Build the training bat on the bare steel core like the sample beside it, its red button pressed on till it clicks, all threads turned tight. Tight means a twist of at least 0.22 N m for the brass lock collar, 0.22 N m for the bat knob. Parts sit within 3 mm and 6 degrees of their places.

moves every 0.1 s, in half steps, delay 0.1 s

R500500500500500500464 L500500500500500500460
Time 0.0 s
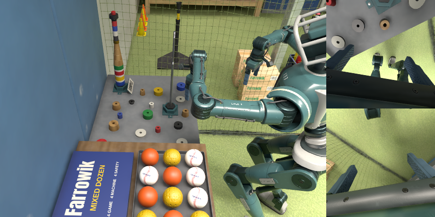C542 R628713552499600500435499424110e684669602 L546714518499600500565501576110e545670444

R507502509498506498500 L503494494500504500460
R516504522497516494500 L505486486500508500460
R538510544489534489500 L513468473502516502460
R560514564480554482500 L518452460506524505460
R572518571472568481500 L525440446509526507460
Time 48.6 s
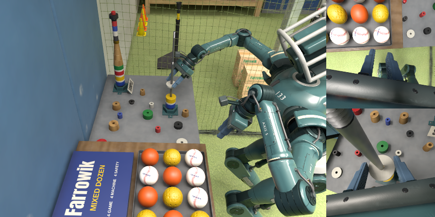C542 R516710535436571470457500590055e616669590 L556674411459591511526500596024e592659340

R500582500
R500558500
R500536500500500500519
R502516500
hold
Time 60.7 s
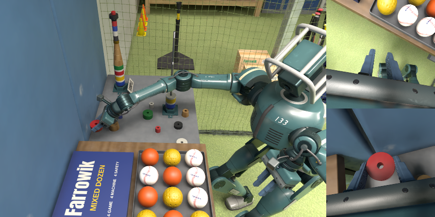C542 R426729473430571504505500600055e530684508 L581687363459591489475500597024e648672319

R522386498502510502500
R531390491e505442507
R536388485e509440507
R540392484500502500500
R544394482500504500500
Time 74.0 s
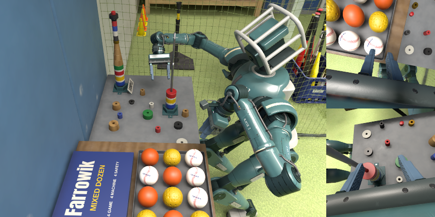C542 R503701534509571430401501488074e557686612 L543687422458591500501500600024e596672363

R459406448500514500500
R465406442500518500500
R473406441500522502500
R482404438500524502500
R490406437500528500500
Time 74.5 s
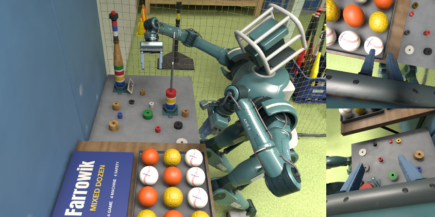C542 R492677520500571429400500500074e544675599 L543687422458591500501500600024e596672363

R498408434500530500500
R508410432500532500500e496434461
R521416432500534502500
R537428429500534502500
R551442429500532500500
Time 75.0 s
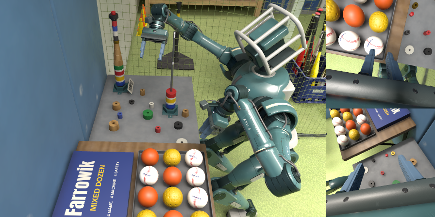C542 R493653503481571432404500527074e540659587 L543687422458591500501500600024e596672363

R562468436500526500500
R572492443498520500500
R579524453498512500500
R582548460500506500500
R579570469
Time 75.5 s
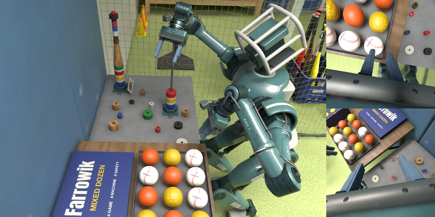C542 R510647486467571437412500547074e543649582 L543687422458591500501500600024e596672363

R573584475500498500500
R564594482500494498500e498522520
R556598485500494498500e496524518
R547604486500494500500e493528513
R539608488500494500500
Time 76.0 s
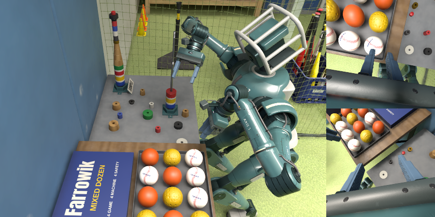C542 R528669480468571437411500545074e543653586 L543687422458591500501500600024e596672363

R531610491
R527612491
R519610490
R513612489e477548486
R507614491e478554482
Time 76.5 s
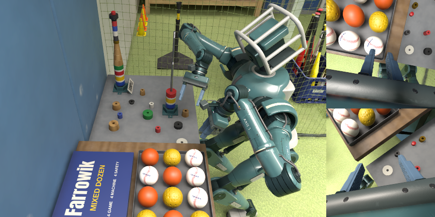C542 R536697477469571436410500543074e538663586 L543687422458591500501500600024e596672363

R501614488500502500500e476562480
R495614487500504500500e476572476
R491612485500506500500e481580472
R488604483e485576472
R484596482500504500500e492574477
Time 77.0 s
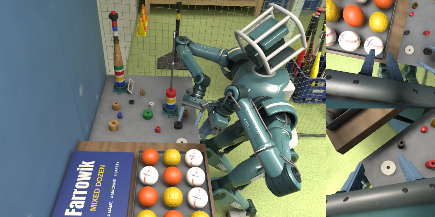C542 R536727474468571437411500545074e532680580 L543687422458591500501500600024e596672363

R485568485e496550482
R491546489
R495522493
R498506498
hold
